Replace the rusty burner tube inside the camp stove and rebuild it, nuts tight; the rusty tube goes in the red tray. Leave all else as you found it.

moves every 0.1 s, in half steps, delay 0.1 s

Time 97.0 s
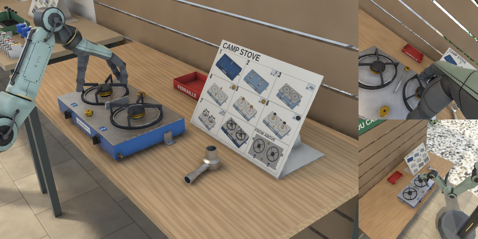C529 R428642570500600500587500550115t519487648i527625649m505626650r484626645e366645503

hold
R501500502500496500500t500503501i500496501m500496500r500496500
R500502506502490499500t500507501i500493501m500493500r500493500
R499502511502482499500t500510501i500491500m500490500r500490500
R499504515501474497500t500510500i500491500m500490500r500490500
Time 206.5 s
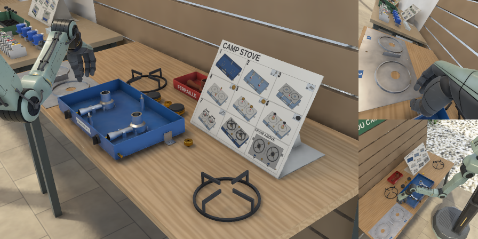C529 R390666648501600506505494600025t520534648i528577650m505579650r484579645e373639537

R430514574506472492500
R432514575506472492500
R432514575506472492500
R430514576506472492500
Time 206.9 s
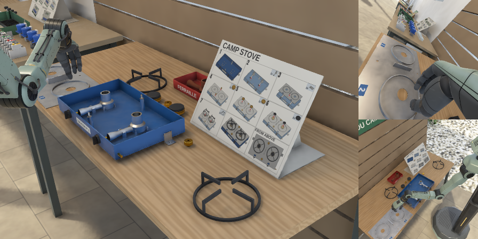C529 R375669665506599509484492598027t519533648i527579650m505579650r484579645e369631550

R432514573506474492500
R437512569506476494500
R443510563506478494500
R455508549505482496500
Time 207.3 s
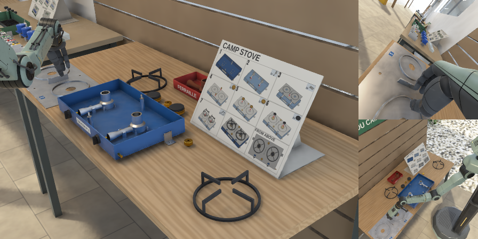C529 R360672681511599513464492593027t519533648i527579650m505579650r484579645e365620563

R471506533505488496500
R486502515504494499500
hold
hold
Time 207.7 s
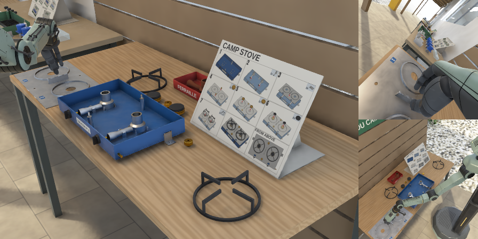C529 R355673688512598516457491590027t519533648i527579650m505579650r484579645e364615568

hold
hold
hold
R498514501t500502500i500497500m500497500r500497500
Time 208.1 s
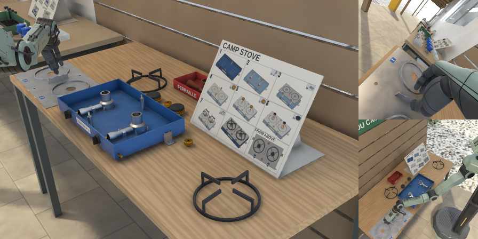C529 R355673688511598516457490590027t519533648i527579650m505579650r484579645e364615567

R498528501t500504500i500495500m500495500r500495500
R498534501t500504500i500495500m500495500r500495500
R499532503t500504500i500495500m500495500r500495500
R500530500t500503500i500495500m500495500r500495500
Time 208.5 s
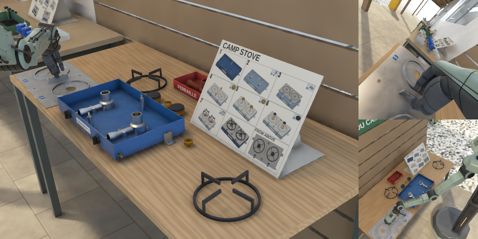C529 R354680688511598516457491590016t519538648i527573650m505573650r484573645e364614568

R500524500t500503500i500495500m500495500r500495500
R500514500t500504500i500495500m500495500r500495500
Rt500504500i500495500m500495500r501500500
R501504497t500504500i500494500m500495500r500500499
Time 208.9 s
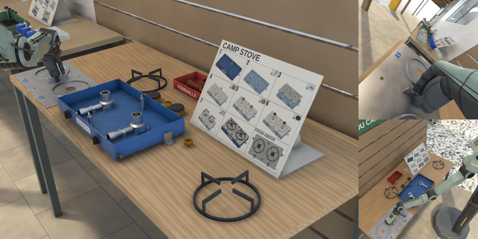C529 R354683688512598516457490590007t519541649i527567650m505567650r484570646e363613569

Rt501507498i500496498m500498499r500497499
R501502497500500500500t503523491i499488494m500493496r500496498
Rt505537482i499480490m501488493r501493498
R502500499500500500500t506540479i499478489m501486493r501492497
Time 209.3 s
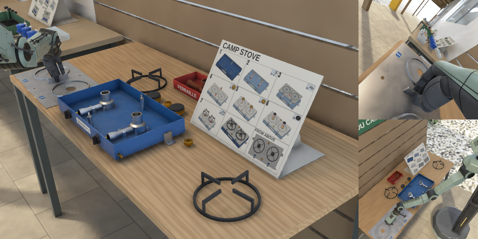C529 R354683688512598516456490589001t519545648i526563649m505567650r483570645e364613569

Rt506540479i500477488m501485492
R502500499500500500500i500477489
R502498499500490500500
R502498499500480500500
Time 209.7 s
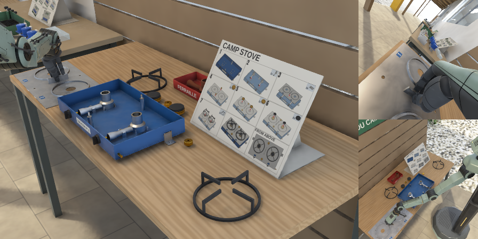C529 R354683688511598517452491587000t519546647i526563649m504566650r484569645e364612570

R503498501501478502500
R503492501501482502500
R502478499500490500500i500475488
R501458502
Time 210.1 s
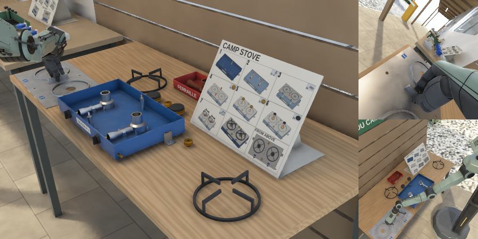C529 R355683687508598517441491580000t520546647i526564650m504565649r484565644e367609572

R499432503i500474487m502487493r500498500
R498412501
R497412499
R498420501
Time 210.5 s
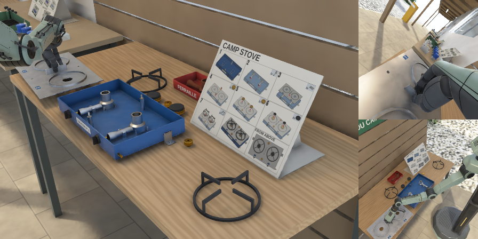C529 R355668688508598518441490580000t521546647i526565650m505564649r484564644e367612570

R500440500
R500454500
R500472500
hold
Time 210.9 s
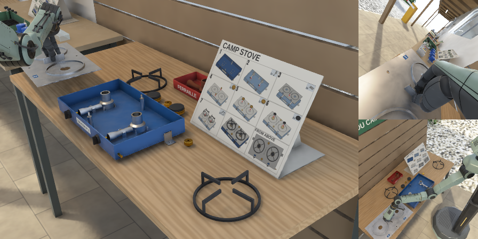C529 R355659688508598518441490580000t521546647i526565650m505564649r484564644e367611570

hold
R499492498
R501490496
R513490481t503539479
